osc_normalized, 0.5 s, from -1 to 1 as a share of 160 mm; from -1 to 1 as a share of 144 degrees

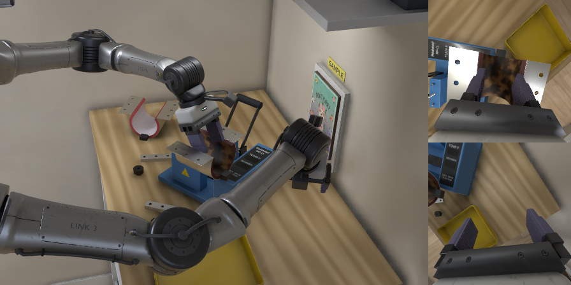R 715 -56 235, 20 44 -88, 91 -41 0, 94. L 562 148 222, 27 -35 -90, -79 -61 0, 53. Camera 275 -979 1003, 21 80 -56, 97 -25 2

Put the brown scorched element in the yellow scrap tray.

[0.000, 0.000, 0.000, 0.000, 0.000, 0.000, -1.00, -0.185, -0.743, -0.244, 0.000, 0.000, 0.000, -0.20]
